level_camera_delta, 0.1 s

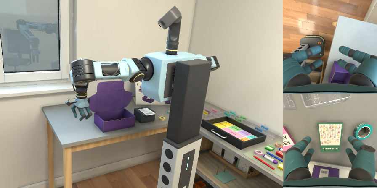R 365 722 1877, 0 100 0, -90 0 -43, 91, tips 18 -54 131, 19 53 131, -19 53 132, -19 -53 132. L -286 611 1261, 0 100 0, -67 0 74, 36, tips 19 26 110, 19 -26 110, -19 -26 110, -19 26 111. Base. Camera 1542, 3 32 95, 100 -9 0

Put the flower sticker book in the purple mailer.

R500518500500500500491t500505500i500495499m500496499r500504499 L500500500500500500499t500500500i500500500m500500500r500500500 B500500500
